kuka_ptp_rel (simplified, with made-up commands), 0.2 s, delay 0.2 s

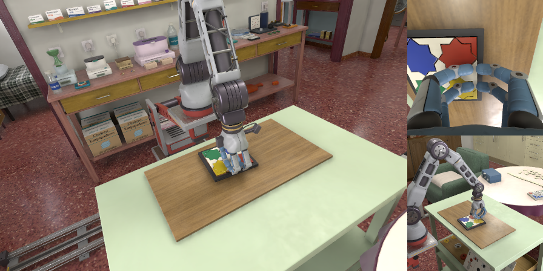R joints 12 27 120 0 33 -7, 762 -99 31, 0 0 -100, 99 -10 0, 3, tips 18 -10 130, 18 9 130, -18 9 131, -18 -10 131. Torso joints 336. Base. Camera 1244 -395 557, -76 32 -57, 46 88 -12

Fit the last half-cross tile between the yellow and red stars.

PTP_REL {A1 0.00, A2 0.10, A3 0.01, A4 0.00, A5 -0.10, A6 0.00}
GRIP(5.0)
SET_thumb({thumb_x 0.0, thumb_y -2.0, thumb_z 1.0})
SET_index({index_x 0.0, index_y 4.0, index_z 2.0})
SET_middle({middle_x 0.0, middle_y 4.0, middle_z 2.0})
SET_ring({ring_x 0.0, ring_y -4.0, ring_z 2.0})
